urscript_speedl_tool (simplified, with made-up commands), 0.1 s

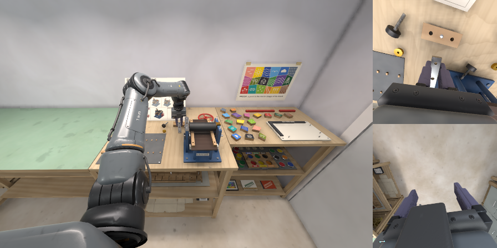R 298 343 -384, 0 100 0, 12 0 -99, 94. L -51 535 729, 0 100 1, 100 0 8, 21. Base. Head 83 36. Camera 603, 0 59 80, 100 0 0

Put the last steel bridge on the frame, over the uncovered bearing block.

right: speedl(in_tool([0.000, 0.000, 0.000, 0.00, 0.00, 0.00]), a=5)
right: rq_move(0)
left: speedl(in_tool([0.045, 0.091, -0.208, 0.00, 0.00, 0.00]), a=5)
left: rq_move(254)
set_base([0.000, 0.000, 0.00])
set_head([0.00, 0.00])
